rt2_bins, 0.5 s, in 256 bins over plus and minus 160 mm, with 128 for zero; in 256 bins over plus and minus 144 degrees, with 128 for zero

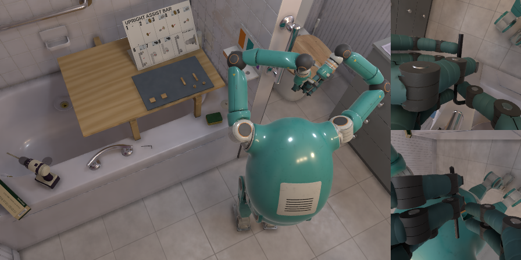R 290 -106 1080, -41 60 -68, 40 -55 -73, 24, tips 0 -21 146, 12 20 147, -12 20 147. L 315 -79 1083, 20 -25 -95, -60 74 -32, 1, tips 0 10 145, 12 -8 146, -12 -9 146. Base. Camera -680 500 2329, 52 -4 -85, -5 -100 2

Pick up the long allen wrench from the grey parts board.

0 128 128 128 128 128 128 251 128 137 128 128 118 128 128 119 128 128 128 128 128 128 128 255 128 128 128 128 128 128 128 128 128 128 128 128
